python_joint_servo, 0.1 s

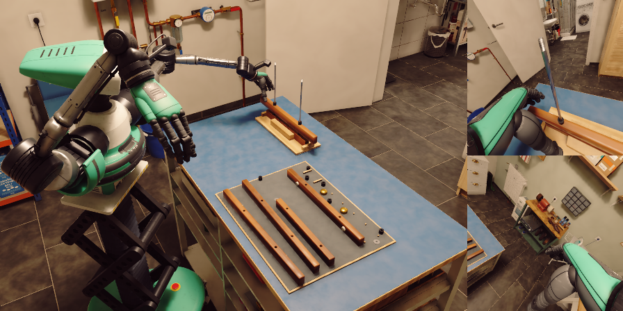R joints 151 49 -96 80 -92 113 -130, 431 -321 594, 0 0 -100, 88 -48 0, 96, tips 15 -12 123, 21 106 124, 4 106 125, -13 107 122, -28 104 102. L joints 80 102 -87 85 57 -54 95, 385 740 158, 37 -1 -93, -1 -100 0, 96, tips 15 12 123, 21 -105 124, 4 -106 125, -13 -106 122, -27 -102 104. Torso joints 308. Base. Camera 797 -997 1096, -26 77 -58, 95 29 -5
right.servo_j([2.636, 0.864, -1.672, 1.393, -1.608, 1.974, -2.271])
right.gripper.move(0.096)
right.move_thumb(0.015, -0.012, 0.123)
right.move_index(0.021, 0.106, 0.124)
right.move_middle(0.004, 0.106, 0.125)
right.move_ring(-0.013, 0.107, 0.122)
right.move_little(-0.028, 0.104, 0.102)
left.servo_j([1.389, 1.783, -1.512, 1.488, 1.001, -0.940, 1.657])
left.gripper.move(0.096)
left.move_thumb(0.015, 0.012, 0.123)
left.move_index(0.021, -0.105, 0.124)
left.move_middle(0.004, -0.106, 0.125)
left.move_ring(-0.013, -0.106, 0.122)
left.move_little(-0.027, -0.102, 0.104)
torso.move(0.308)
base.move(0.000, 0.000, 0.000)

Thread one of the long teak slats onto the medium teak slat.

right.servo_j([2.639, 0.864, -1.671, 1.392, -1.607, 1.976, -2.272])
left.servo_j([1.396, 1.867, -1.496, 1.630, 0.974, -0.988, 1.698])
left.gripper.move(0.075)
left.move_thumb(0.015, -0.004, 0.124)
left.move_index(0.021, -0.090, 0.125)
left.move_middle(0.004, -0.093, 0.125)
left.move_ring(-0.013, -0.095, 0.122)
left.move_little(-0.027, -0.091, 0.109)
